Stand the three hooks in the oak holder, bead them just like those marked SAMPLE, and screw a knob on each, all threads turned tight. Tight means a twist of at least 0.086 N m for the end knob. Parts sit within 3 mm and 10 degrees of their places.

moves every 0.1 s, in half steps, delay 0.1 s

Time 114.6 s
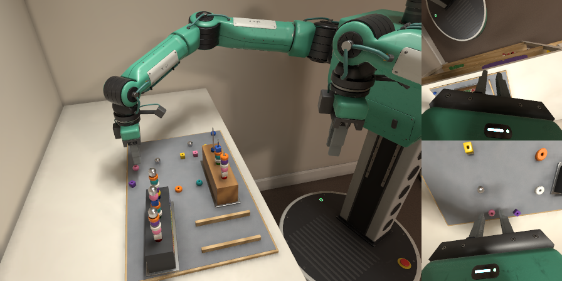C536 R438641422501600500524499403034e491567497 L557597369500600500478500402021e619552300

hold
R502498499501500502500
hold
R503498501
R502508499
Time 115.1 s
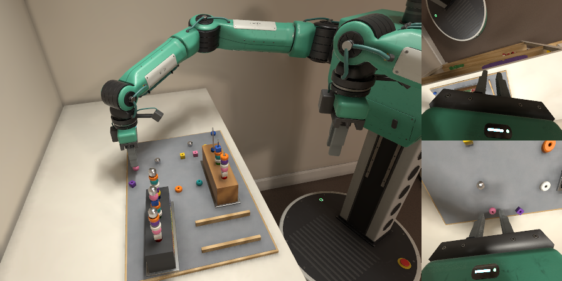C536 R436643422500600500524500403034e491569495 L557597369500600500478500402021e619552300

R501524497
R503534496
R502534499
R503520501
R503508501
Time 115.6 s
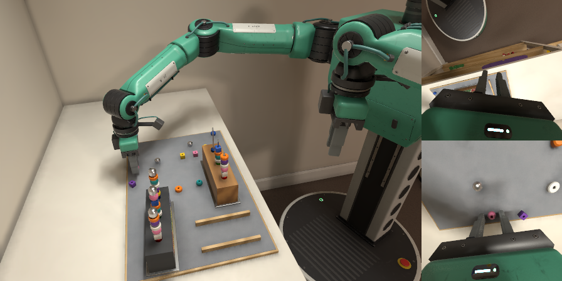C536 R436650421500600500524500403034e491573494 L557597369500600500478500402021e619552300

hold
R503498501500500500481
hold
hold
hold
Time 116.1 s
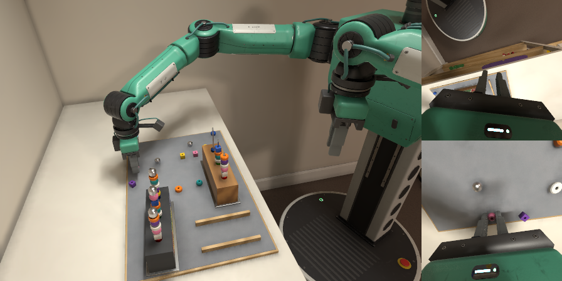C536 R436651421500600500524500403019e491573494 L557597369500600500478500402021e619552300

hold
R502496499500500500495
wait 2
R503498501
hold
R503488501
R507474501
R530458493e504470507
R561448486e505460518
